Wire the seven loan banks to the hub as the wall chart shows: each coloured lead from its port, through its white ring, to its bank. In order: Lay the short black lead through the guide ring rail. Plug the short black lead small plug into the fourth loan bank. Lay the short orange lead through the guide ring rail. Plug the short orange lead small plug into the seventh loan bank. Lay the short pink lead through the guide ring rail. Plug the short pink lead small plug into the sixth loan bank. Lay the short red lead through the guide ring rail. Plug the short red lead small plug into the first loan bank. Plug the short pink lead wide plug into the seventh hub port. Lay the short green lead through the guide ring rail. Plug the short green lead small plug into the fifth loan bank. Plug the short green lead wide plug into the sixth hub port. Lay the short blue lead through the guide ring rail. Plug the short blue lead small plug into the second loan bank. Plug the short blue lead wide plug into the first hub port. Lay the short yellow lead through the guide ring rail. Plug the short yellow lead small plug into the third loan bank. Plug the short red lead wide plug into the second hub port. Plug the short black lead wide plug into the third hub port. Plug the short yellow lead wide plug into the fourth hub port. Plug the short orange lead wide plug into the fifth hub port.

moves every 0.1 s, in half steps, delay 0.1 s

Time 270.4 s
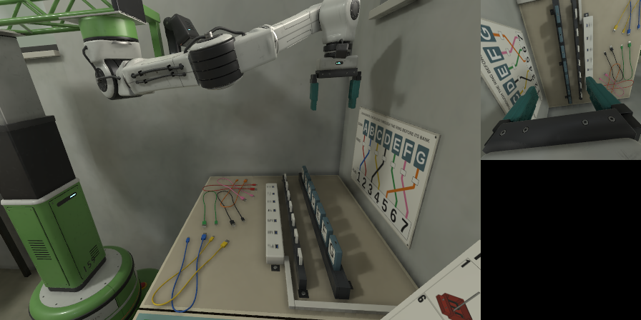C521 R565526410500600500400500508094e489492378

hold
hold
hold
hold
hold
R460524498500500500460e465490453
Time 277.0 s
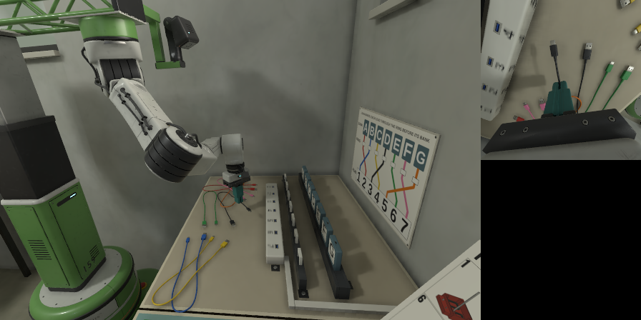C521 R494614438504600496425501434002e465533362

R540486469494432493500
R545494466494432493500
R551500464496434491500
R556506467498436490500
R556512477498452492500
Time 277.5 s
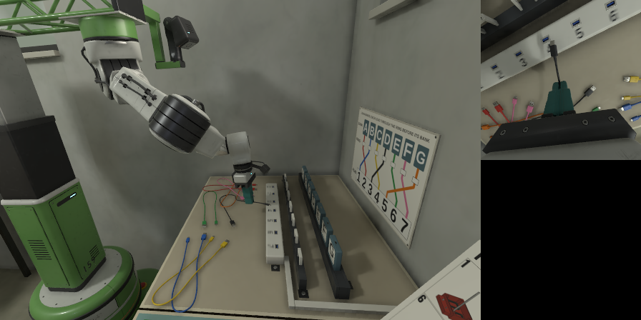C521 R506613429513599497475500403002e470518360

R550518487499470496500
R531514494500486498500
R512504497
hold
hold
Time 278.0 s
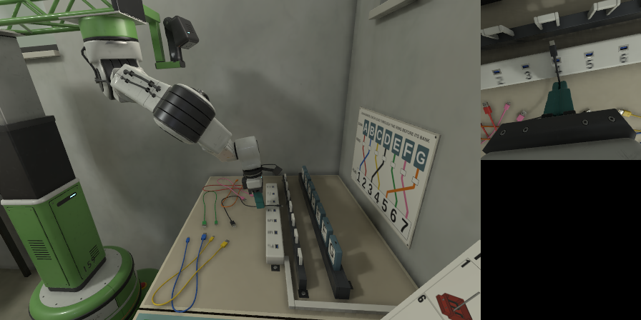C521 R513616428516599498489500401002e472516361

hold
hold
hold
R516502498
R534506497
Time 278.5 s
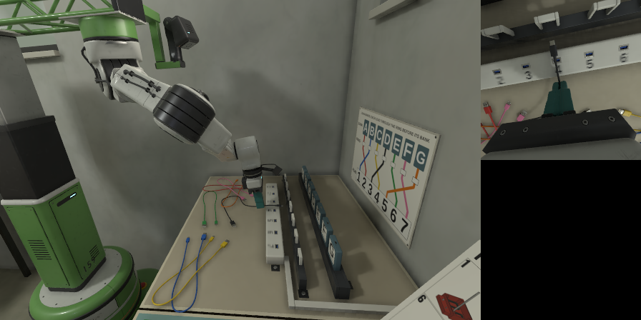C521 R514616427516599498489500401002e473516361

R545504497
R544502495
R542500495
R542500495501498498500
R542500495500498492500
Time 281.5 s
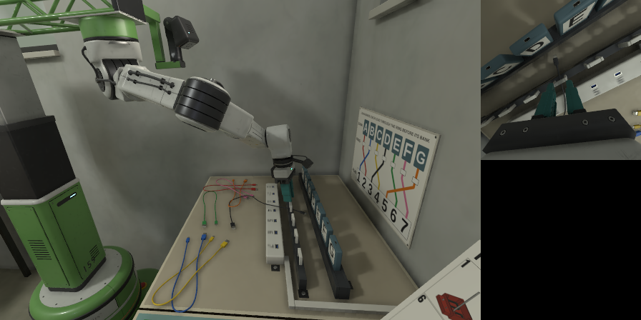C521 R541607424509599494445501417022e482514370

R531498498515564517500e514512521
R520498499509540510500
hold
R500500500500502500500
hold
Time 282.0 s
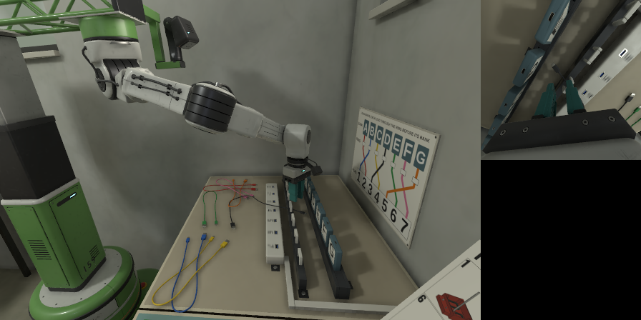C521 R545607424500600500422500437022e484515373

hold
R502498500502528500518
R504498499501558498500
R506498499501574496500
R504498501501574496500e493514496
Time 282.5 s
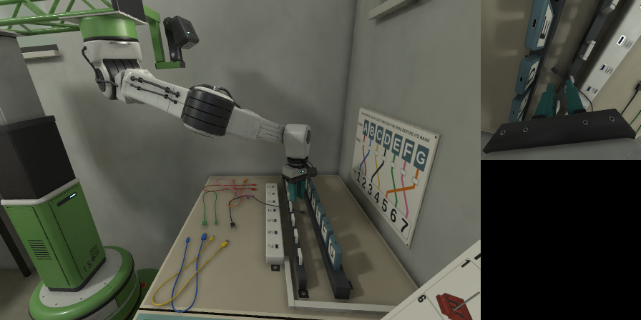C521 R545607424501600500408501460022e483517372

R504500499501574496500
R504498499501574496500
R504498499501574496500e494518500
R506498500499572496500
R504500501499572496500
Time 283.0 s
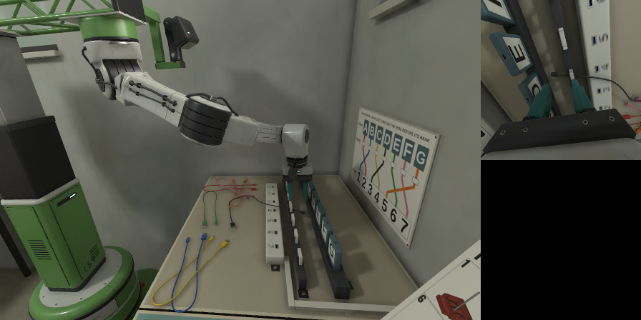C521 R547607424505600498405506532040e480523372

R504500501499574496500e498520507
R504498499499574496500
R504498501497574497500
R504500501497574497500e504518517
R506502499495574497500
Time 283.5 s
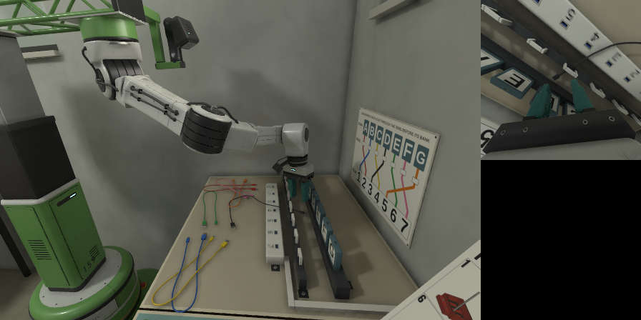C521 R548607424506600493446509584040e480528375

R506502499493574498500
R506502500493572498500e510516524
R506504500491572498500
R508506498489572499500
R508508500488574501500
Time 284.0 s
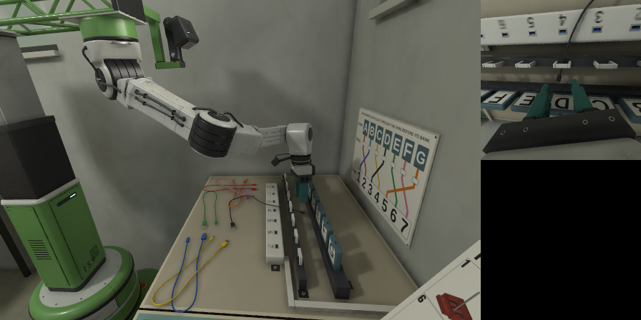C521 R550608423499599483509517598040e483533382

R508506500488568501500e521506542
R506504500492542500500
R502500500498516500500
hold
R500498500500500500500
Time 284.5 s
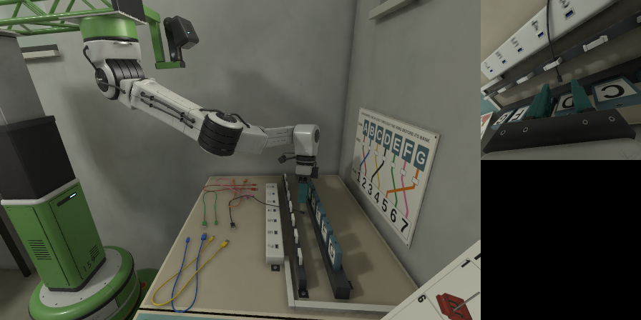C521 R551609423492598480540522589040e486534388

R500500500
R500500500500500500482
hold
hold
hold
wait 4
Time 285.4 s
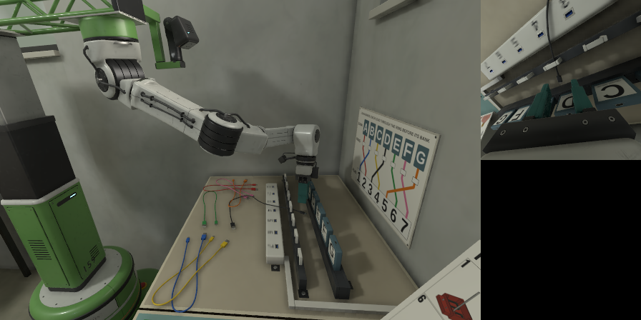C521 R551609423492598479540522589035e486534388

hold
hold
R495510497503498495500
R487528491508494490500
R482540488512494489500
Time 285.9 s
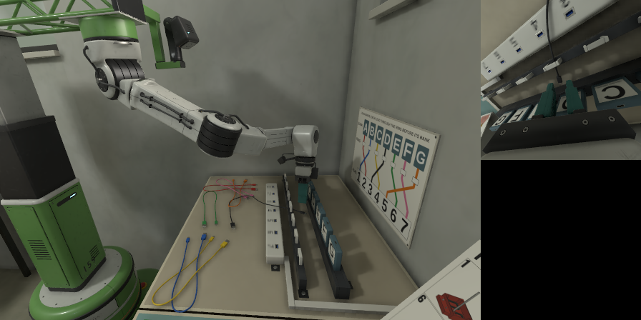C521 R550611423496598482539518590022e484536385

R485540491508496492500
R492534494505498495500
R497530495
R499524496
R500512498
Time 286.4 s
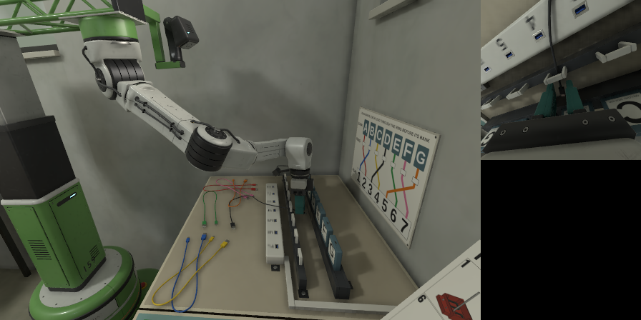C521 R548620421500599486538513592022e479541383

hold
hold
hold
R500500500500500500478
hold
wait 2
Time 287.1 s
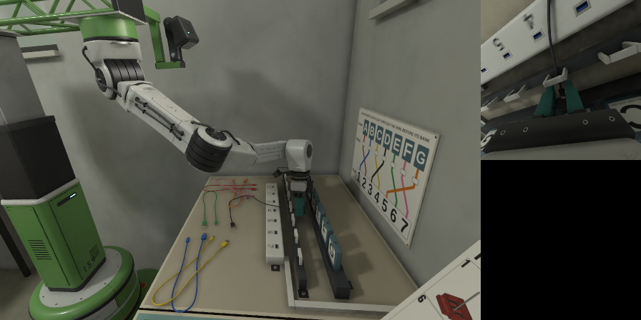C521 R548621421500599486538513592013e479542383

hold
hold
R500498500
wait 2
R498466500500494500500e502478485
R494432501500486500500e505464472
R494424501500464502500e504456468
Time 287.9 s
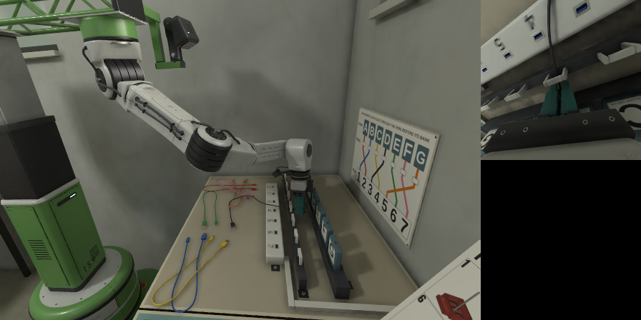C521 R548616421501599486535513593010e479538380

R495438503501440504500e505456472
R496448501500428508500e506452476
R498456500498426509500e508456482
R501466498497426511500e512458491
R504472493495428512500e515458496
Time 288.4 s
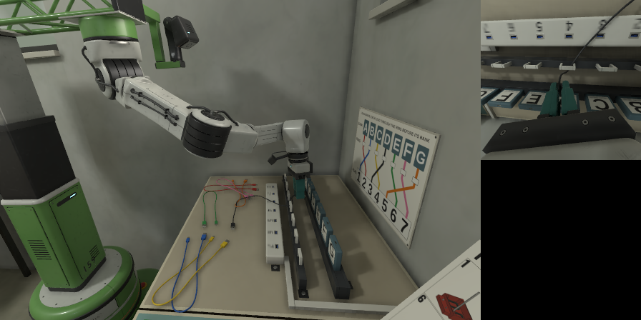C521 R547602421504599487480514597010e481527374

R508480492491428515500e520460505
R510484491487428514500e521462511
R510488491485428514500e523464517
R512490491483430513500e521466517
R514490492482430509500e519470516
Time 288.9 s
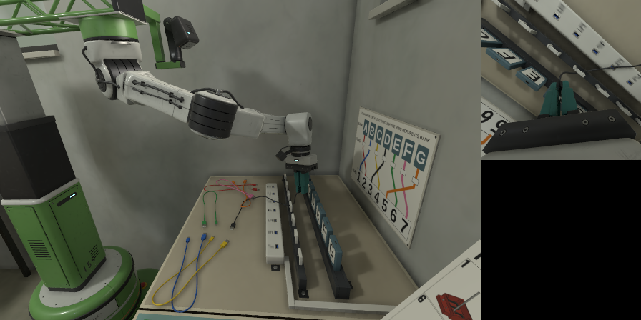C521 R549597419502598479424515563010e486517377

R517490494481428507500e516470512
R515490496481428505500e513470509
R516490498480428501500e507472502
R516488500479428497500e503470497
R515490502480430495500
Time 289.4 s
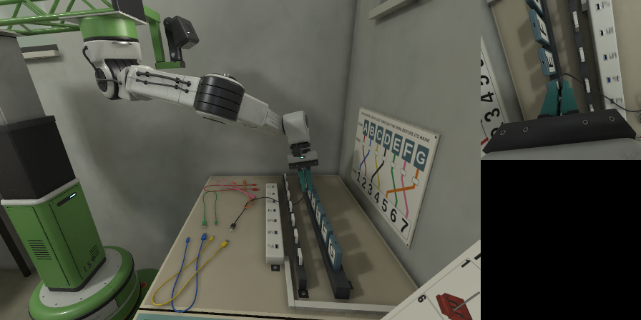C521 R554595418516593467401517501010e489509379

R516492504480430493500
R516492504479430491500
R518494506478432487500
R520494507477432481500e492484486
R521496509477434475500e481506474
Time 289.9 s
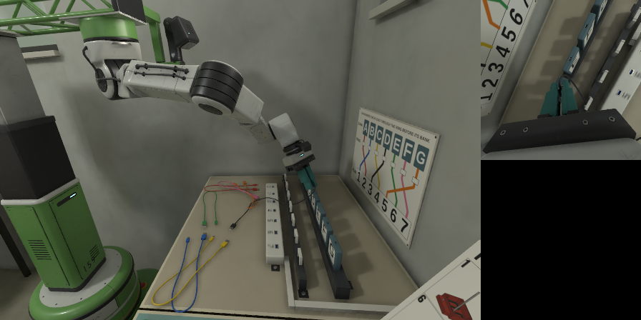C521 R558593419544584468422518439010e488504376

R523500509477436469500e468538463
R523504509480440464500e451572453
R521504509484442461500e435592449
R515514509489450464500e431596456
R507524504492460469500e432592468
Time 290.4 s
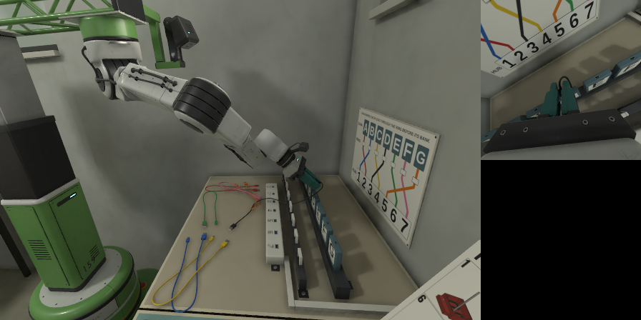C521 R564594421578561488472518406010e475521365

R502524501495478481500e453568485
R502518500500492492500
R502510500
hold
hold
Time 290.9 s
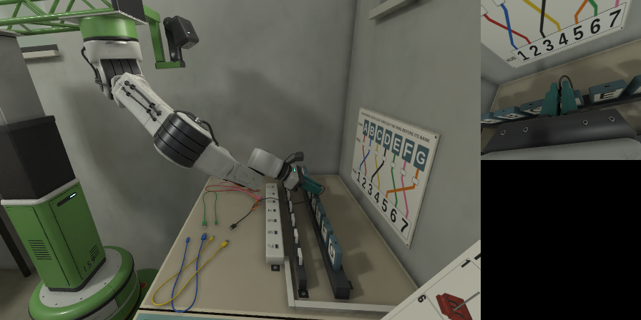C521 R565598422586551499488518402010e469530363

hold
R503504497
R507504494
R509504494
R510504491
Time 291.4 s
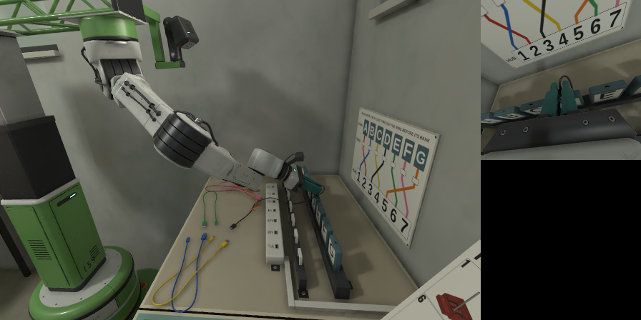C521 R565598422586552499488518402010e469529363

R509504487
R506504484
R501504489
hold
R501502496
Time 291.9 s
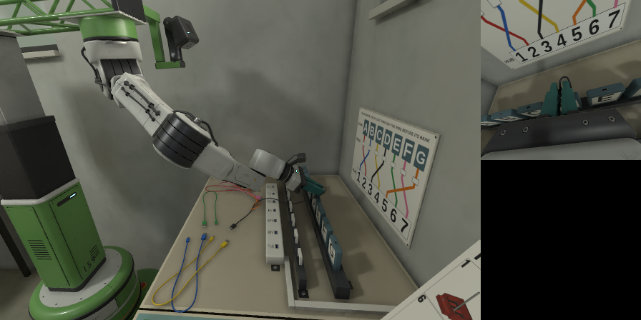C521 R566598420586551499488518402010e468530363

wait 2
R501504496499498502500
R503504497498496500500
R503504495497504497500
R501504496494512491500
R500504498488504485500
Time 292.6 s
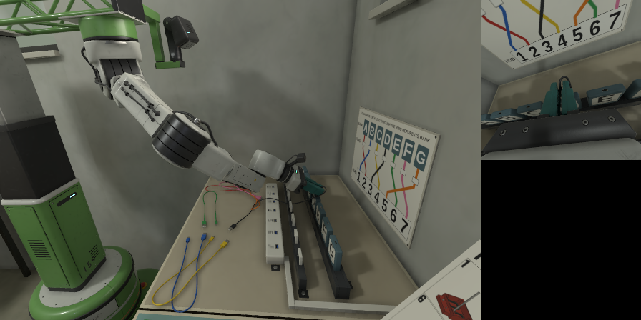C521 R566598420587549497487516402010e468531364

R500506500484494477500e479544507
R498506499481496474500e470560512
R498506499481504474500
R498508500484502477500e488542519
R498510500487498483500e485536514
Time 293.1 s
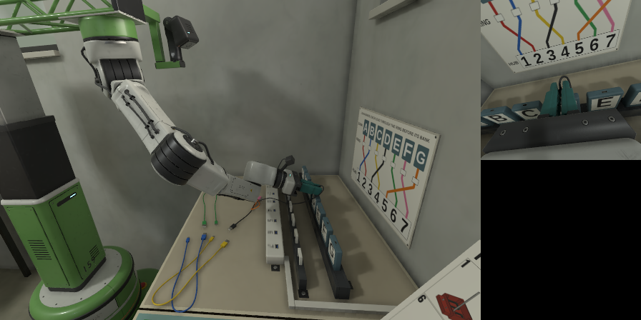C521 R565598421596528493492503400010e464543367

R498510500492498492500e487524507
Re493512504
hold
hold
R501512498
R500514498
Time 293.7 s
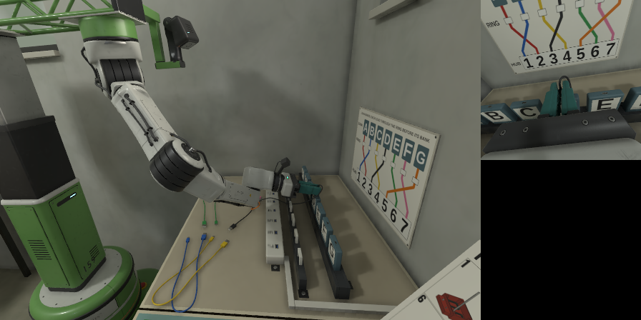C521 R564598422597523493493499400010e462546368

R500518498
R500520498
R500518498
R498518499
hold
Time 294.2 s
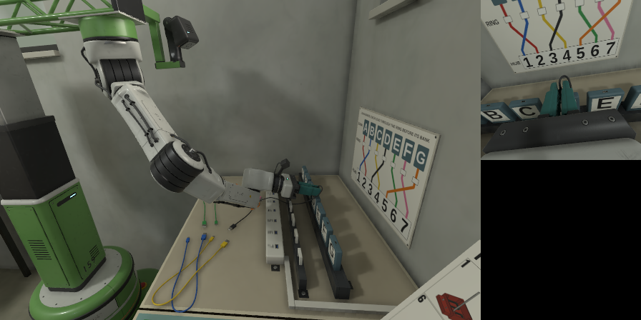C521 R564599422597522493493499400010e462547369

hold
R500510500
R500504500
hold
hold
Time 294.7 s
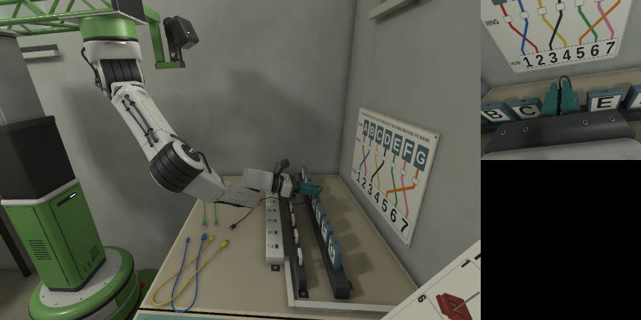C521 R564599422597523493493499400010e462546368

R500500500500500500500
hold
hold
hold
R500500500500500500510
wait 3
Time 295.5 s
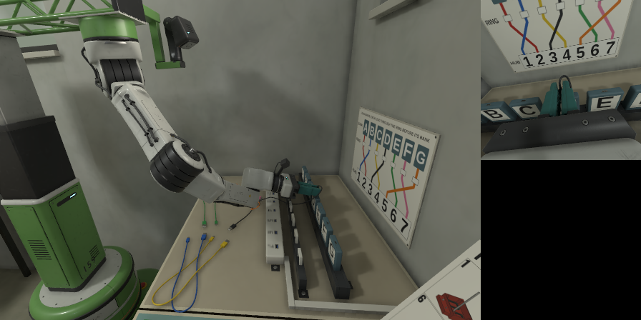C521 R564599422597523493493499400017e462546368

hold
hold
hold
hold
R462498504503500503500
R423496507502500510500
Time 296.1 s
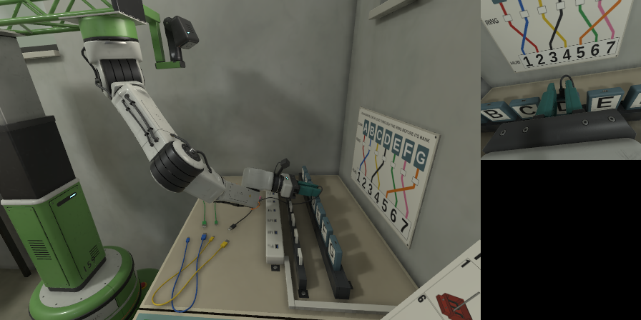C521 R561599422597524493493500400020e460546367

R399490509504500530500
R396488512503500551500
R404488521502500565500
R419494529502500574500e532430479
R438496541503498576500e538458503
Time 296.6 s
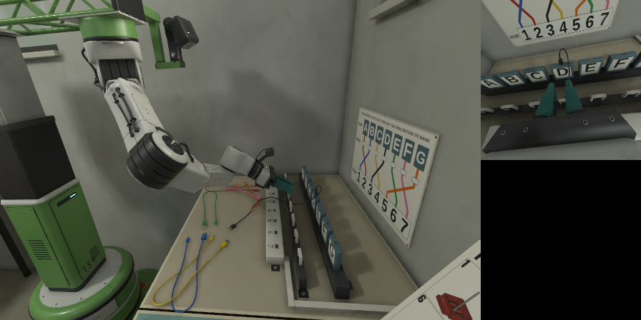C521 R537597427577564494493500400020e458535357

R451498550505498575500e539492523
R459500558505498577500e546514544
R461500564503496578500e564504556
R452502578502494572500
R442506595502496564500
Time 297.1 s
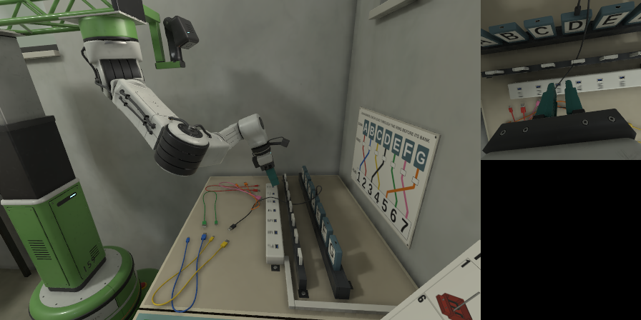C521 R526597442521598499496500400020e471534368

R436510605501496545500
R435516608500494523500
R435520608500494508500
R435520608500496502500
R440522602500496500500
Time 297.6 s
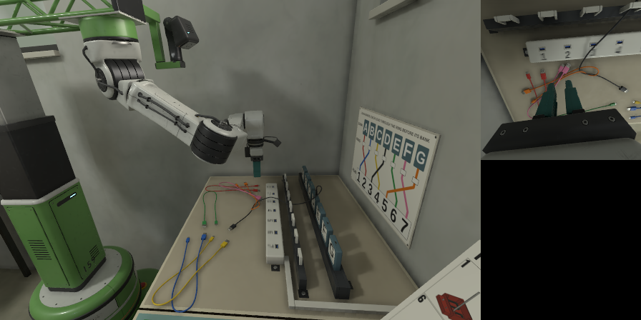C521 R509601470500600500500500400020e483539388

R443528593500496500500
R449534583500496500500
R455538574
R471526547
R490510517
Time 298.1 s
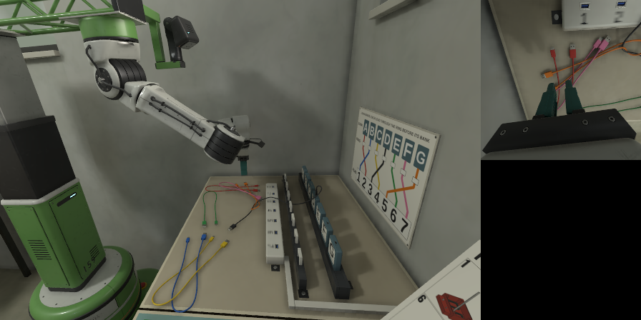C521 R497609490500600499503499400020e486546405

R500500502502500500500
R500500500
hold
hold
R508494475500526500495
R514490451500554500500
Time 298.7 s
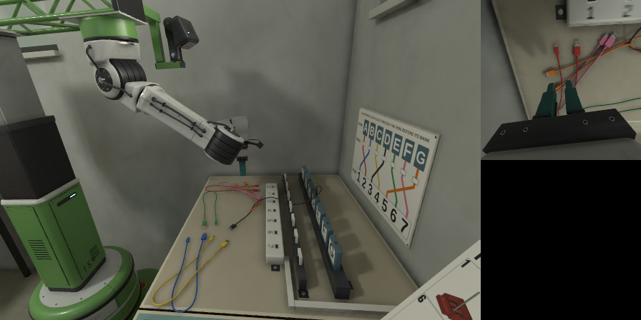C521 R497610490500600500501500400020e485547404

R519488437500568500500
R518490440500568500500
R519490439500566500500
R519492437500566500500e464516458
R520494435498566500500
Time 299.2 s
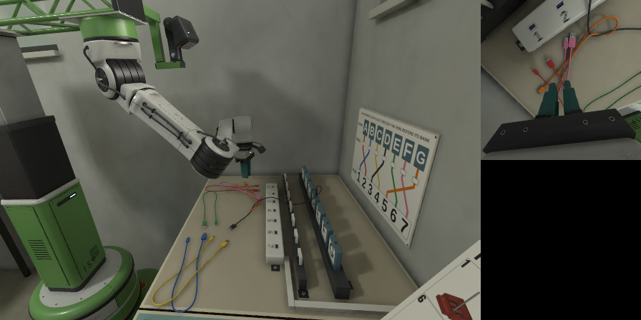C521 R502607474500600501445501416015e475553391

R520498433498568500500
R521502429500568500500
R522504426500566500500e460508457
R522504426500566500500e472492456
R522504426498566500500e467498461
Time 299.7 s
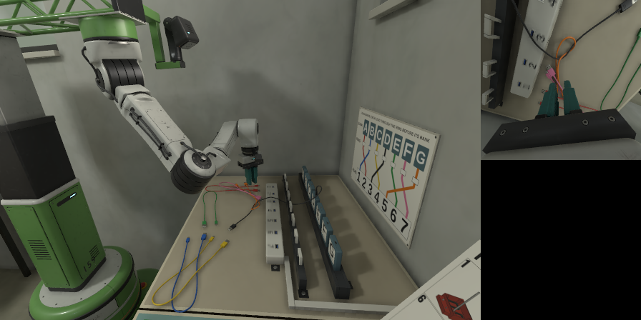C521 R508607456500600500407500463015e464556380

R522504426500566500500e458512472
R520504433500562500500
R513504455500540500500
hold
hold
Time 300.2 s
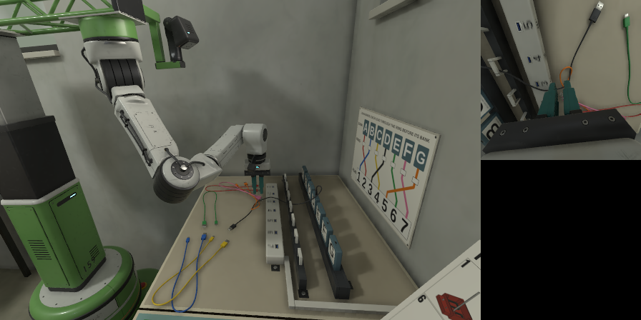C521 R512608440500600501401500511015e456559376

hold
hold
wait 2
R498498500
hold
hold
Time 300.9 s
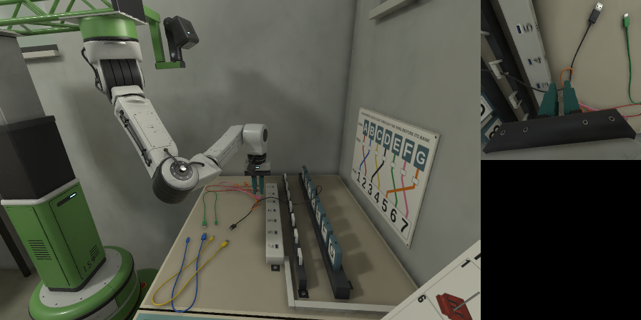C521 R512608441500600500401500510015e456559376

hold
R502536510
R504570515
R503572514
R501552504
R500540502
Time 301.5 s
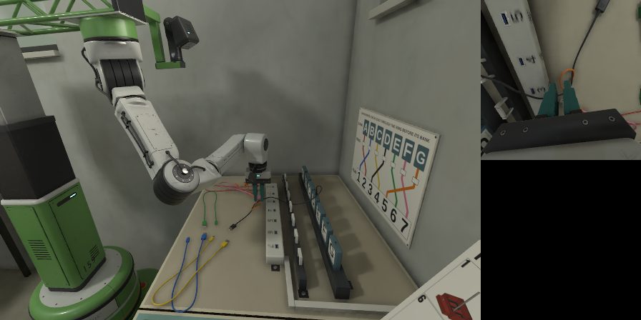C521 R513620443500600500401500510015e455562379

R500532500
R500518500
hold
R500500500
hold
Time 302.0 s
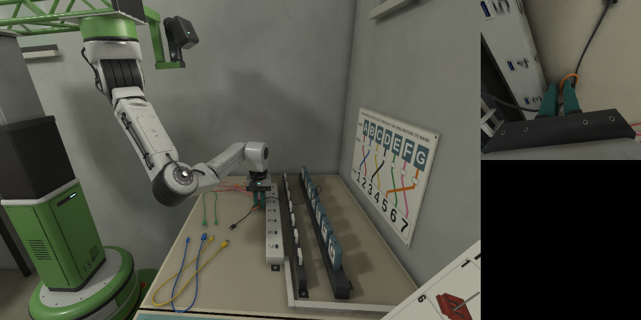C521 R513626443500600500401500510015e454564380

hold
R500500500500500500485
hold
hold
hold
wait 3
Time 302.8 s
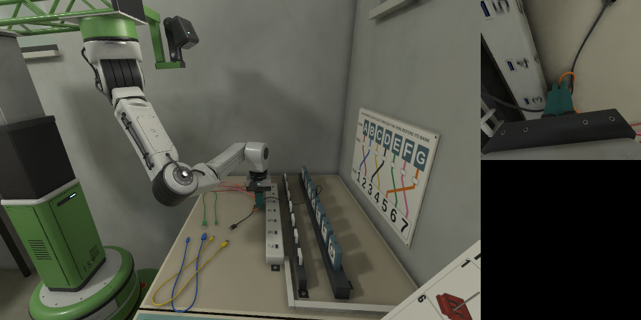C521 R513626443500600500401500510002e454564380

hold
R494476493
R490452486
R486438479499502502500
R483436475500500506500e505474470
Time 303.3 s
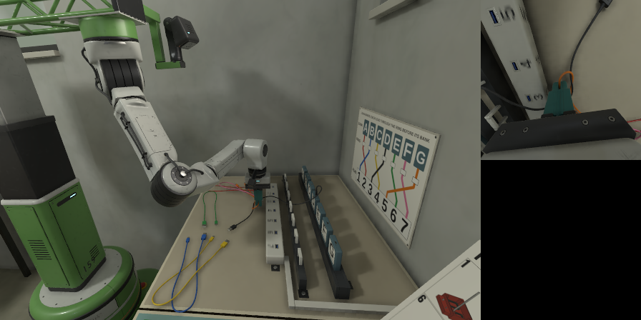C521 R511619441500600500401500510002e453562377

R479430468498500509500e515450455
R474426461499500511500e524426440
R471424458497500513500e527410437
R471426458497500513500e525402438
R471424460499500513500e522394443
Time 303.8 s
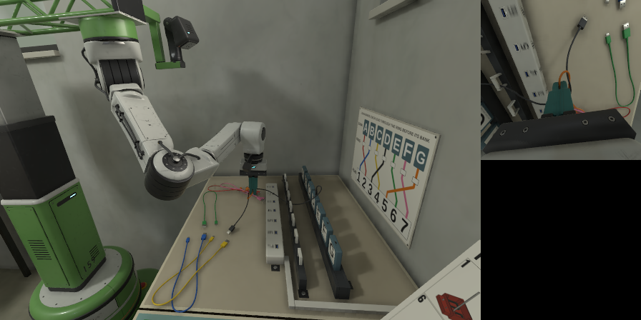C521 R505601432492600498401493511002e458543363

R471424460499500513500e512402449
R472422462499500513500e507402457
R471424466498500515500e506410466
R471424474498500515500e506416474
R471424485499500513500e510410483
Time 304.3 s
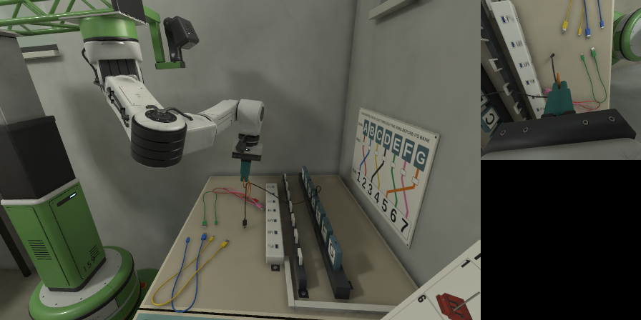C521 R497581422482598497402482511002e460519352

R472424497499500513500e511418487
R472426505499500513500e514438498
R474428513499500513500e517438504
R475428515497500511500
R475428515497500511500
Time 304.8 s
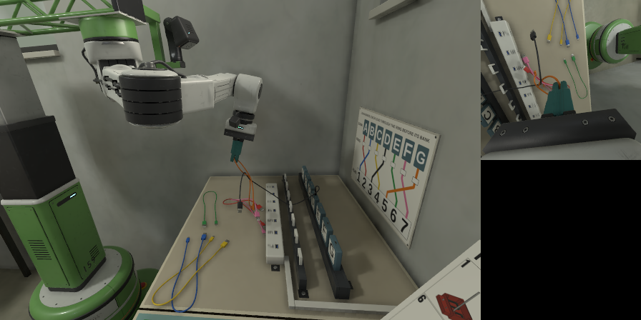C521 R490562423472596496405473511002e464501351

R475434515499500511500
R484458510500500508500e508446506
Re503458503
R500498500
hold
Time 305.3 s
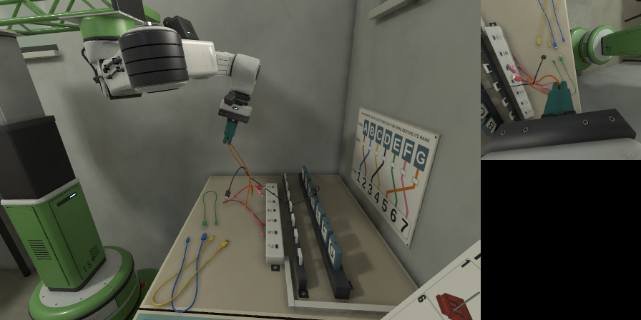C521 R486551425466594495406467512002e466491353

hold
hold
hold
hold
hold
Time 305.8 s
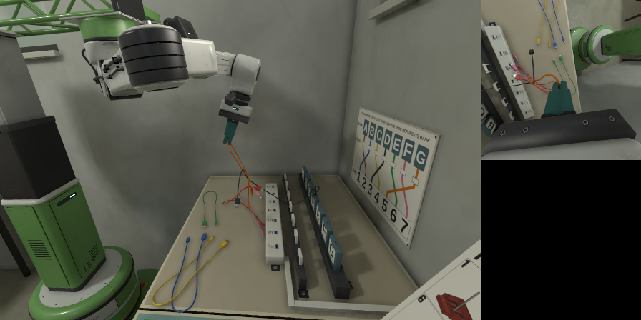C521 R487551425466594495406467512002e466491353

hold
hold
hold
hold
hold
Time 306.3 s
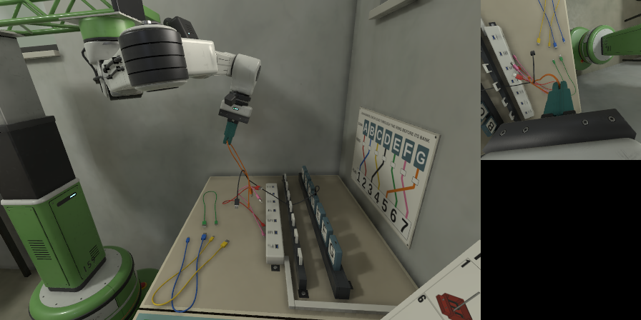C521 R487551425466594495406467512002e466491353

hold
hold
hold
hold
hold
